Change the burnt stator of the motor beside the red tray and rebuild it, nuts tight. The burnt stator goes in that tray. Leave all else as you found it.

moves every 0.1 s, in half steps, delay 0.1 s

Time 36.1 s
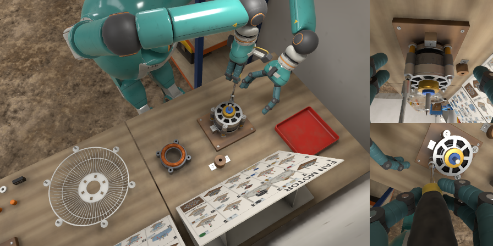C562 R537668381500600500445500416015t500483645i512515646m488516646e464606362 L557697381450582473548500412105t500561646i512440647m488439647e582637470

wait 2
R500502500
R500506500
R500508500
R500508500
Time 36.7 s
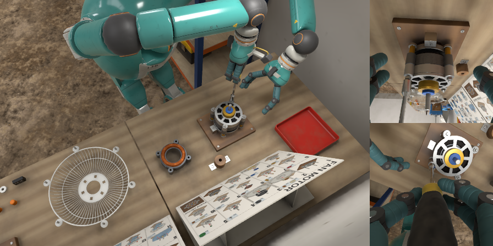C562 R537668381500600500446500416015t500483645i512515646m488516646e465607362 L557697381450582473548500412105t500561646i512440647m488439647e582637470

hold
R500502500
hold
hold
hold
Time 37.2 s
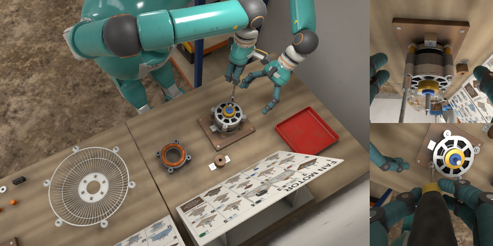C562 R537670381500600500446500416015t500483645i512515646m488516646e465607362 L557697381450582473548500412105t500561646i512440647m488439647e582637470

R498500500500452500500
R498500498500404500500
R498500498500384500500e502524479
R498500498500382500500
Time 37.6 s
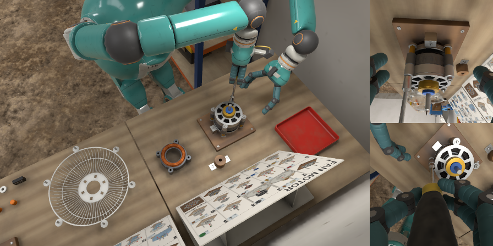C562 R537670381500600500488500401015t500483645i512515646m488516646e465610360 L557697381450582473548500412105t500561646i512440647m488439647e582637470

R498500498500380500500
R499500496500380500500e503522485
R500500498500382500500
R500500498498382500500
